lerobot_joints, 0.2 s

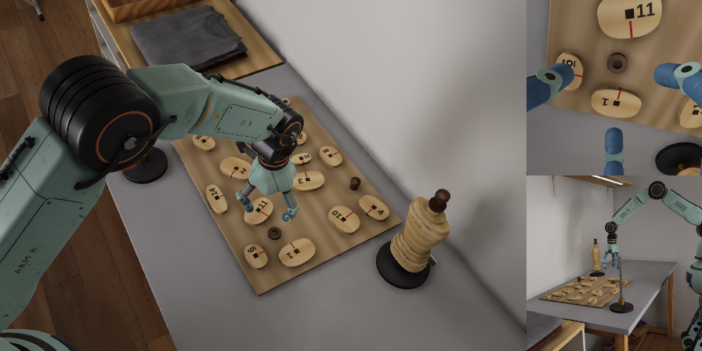R joints 0 41 86 0 47 28, 566 -4 132, 0 0 -100, 88 -47 0, 74, tips 0 -45 146, 39 22 146, -39 22 146. Torso joints 311. Base. Camera 162 -385 961, 43 43 -80, 73 -68 2
{"j1.pos": 0.4, "j2.pos": 41.4, "j3.pos": 86.1, "j4.pos": 0.1, "j5.pos": 47.3, "j6.pos": 27.6, "grip.pos": 52, "thumb_x.pos": 0.0, "thumb_y.pos": -45.4, "thumb_z.pos": 146.5, "index_x.pos": 39.1, "index_y.pos": 22.4, "index_z.pos": 146.3, "middle_x.pos": -39.1, "middle_y.pos": 22.3, "middle_z.pos": 146.4, "t1.pos": 310.8, "forward.pos": 0.0, "left.pos": 0.0, "turn_left.pos": 0.0}

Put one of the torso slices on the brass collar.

{"j1.pos": 2.3, "j2.pos": 43.4, "j3.pos": 84.5, "j4.pos": -0.4, "j5.pos": 46.6, "j6.pos": 35.3, "grip.pos": 53, "thumb_x.pos": 0.0, "thumb_y.pos": -45.6, "thumb_z.pos": 146.5, "index_x.pos": 39.4, "index_y.pos": 22.6, "index_z.pos": 146.3, "middle_x.pos": -39.8, "middle_y.pos": 22.3, "middle_z.pos": 146.3, "t1.pos": 310.8, "forward.pos": -0.2, "left.pos": 0.0, "turn_left.pos": 0.0}
